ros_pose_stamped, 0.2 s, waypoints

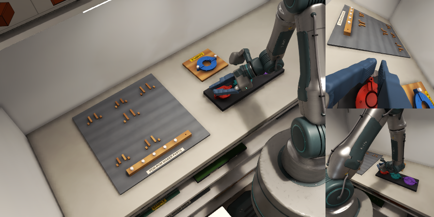R 477 -2 85, 48 74 -48, 88 -43 22, 9. Base. Camera -142 602 1074, 54 -31 -78, -60 -79 -11
pose: {position: {x: 0.4767, y: -0.0020, z: 0.0852}, orientation: {x: -0.697, y: -0.503, z: -0.477, w: 0.184}}
gripper: {position: 0.0094}
base: {forward: 0.0000, left: 0.0000, turn_left: 0.000}

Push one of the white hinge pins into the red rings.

pose: {position: {x: 0.4764, y: -0.0013, z: 0.0815}, orientation: {x: -0.699, y: -0.504, z: -0.473, w: 0.183}}
gripper: {position: 0.0068}
base: {forward: -0.0001, left: 0.0000, turn_left: 0.000}
